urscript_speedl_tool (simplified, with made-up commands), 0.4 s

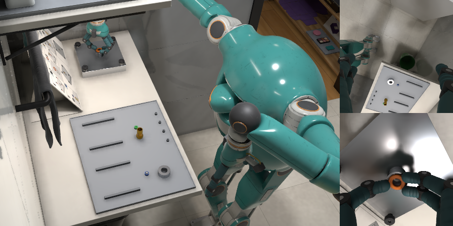R -212 1295 1524, 0 100 1, 96 0 -27, 16, tips 0 -18 129, 12 16 130, -12 15 130. L 222 1030 728, 1 100 0, -76 1 -65, 126, tips 0 75 145, 12 -74 147, -12 -74 147. Base. Camera 1350, 5 74 68, 100 -6 0

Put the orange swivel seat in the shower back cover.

right: speedl(in_tool([-0.005, 0.005, -0.033, 0.00, 0.00, 0.00]), a=5)
right: rq_move(203)
right: set_thumb([0.000, -0.012, 0.002])
right: set_index([0.000, 0.016, 0.000])
right: set_middle([0.000, 0.016, 0.002])
left: speedl(in_tool([0.000, 0.000, 0.000, 0.00, 0.00, 0.00]), a=5)
left: rq_move(0)
left: set_thumb([0.000, 0.000, 0.000])
left: set_index([0.000, 0.000, 0.000])
left: set_middle([0.000, 0.000, 0.000])
set_base([0.000, 0.000, 0.000])
